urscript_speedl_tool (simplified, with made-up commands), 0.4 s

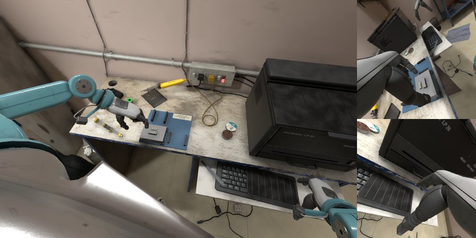R 381 558 105, 0 100 0, 52 0 85, 96, tips 15 -12 123, 21 106 124, 4 106 125. L -158 507 341, 9 100 0, -100 9 -2, 40, tips 15 -9 124, 16 -84 125, 7 -43 74. Base. Head 31 53. Camera 626, 0 80 60, 100 0 0

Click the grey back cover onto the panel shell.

right: speedl(in_tool([0.000, 0.000, 0.000, 0.00, 0.00, 0.00]), a=5)
right: rq_move(0)
right: set_thumb([0.000, 0.000, 0.000])
right: set_index([0.000, 0.000, 0.000])
right: set_middle([0.000, 0.000, 0.000])
left: speedl(in_tool([0.023, 0.055, -0.066, 0.10, 0.01, -0.22]), a=5)
left: rq_move(151)
left: set_thumb([0.000, 0.000, 0.000])
left: set_index([0.000, 0.000, 0.000])
left: set_middle([0.000, -0.001, 0.004])
set_base([0.000, 0.000, 0.000])
set_head([0.00, 0.00])
